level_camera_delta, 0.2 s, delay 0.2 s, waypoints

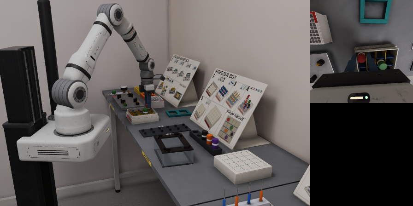R -52 499 1664, 0 100 0, 30 0 -95, 33. Base. Camera 1410, -1 28 96, 100 3 0

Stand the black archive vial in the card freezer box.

R513466477499500500503
